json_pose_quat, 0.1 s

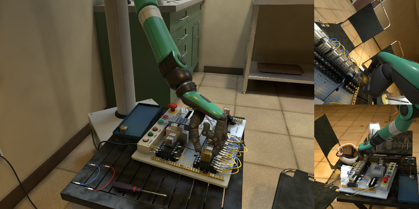R 710 -26 98, 33 -30 -90, 81 58 11, 17, tips 19 33 152, 23 84 155, 9 56 79. Camera 1149 -392 530, -80 38 -45, 44 90 -3
{"arm": {"position": [0.710, -0.026, 0.098], "rotation": [0.222, 0.454, 0.861, -0.054], "gripper": 0.017, "thumb": [0.019, 0.033, 0.152], "index": [0.023, 0.084, 0.155], "middle": [0.009, 0.056, 0.079]}}

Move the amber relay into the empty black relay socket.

{"arm": {"position": [0.703, -0.025, 0.118], "gripper": 0.038, "thumb": [0.020, 0.015, 0.153], "index": [0.021, 0.100, 0.155], "middle": [0.009, 0.054, 0.087]}}
